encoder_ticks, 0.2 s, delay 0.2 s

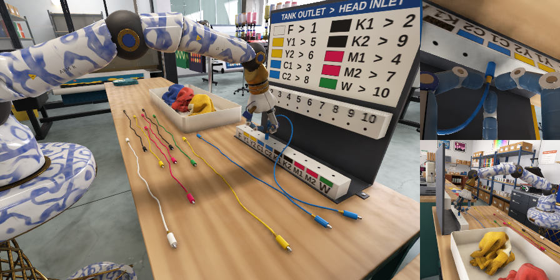R joints 13 64 12 43 -10 55 -87, 770 -94 907, 32 0 -95, 13 99 4, 17, tips 0 -18 133, 13 8 132, -14 8 132. Torso joints 528. Base. Camera 297 -583 1190, 41 80 -44, 88 -47 -3
2196,2778,2190,2540,1934,2675,1055,17,0,-18,133,13,8,132,-14,8,132,528,0,0,2048

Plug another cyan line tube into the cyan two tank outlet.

2170,2710,2156,2567,1957,2842,1210,25,0,-21,133,17,10,133,-18,10,133,528,0,0,2048
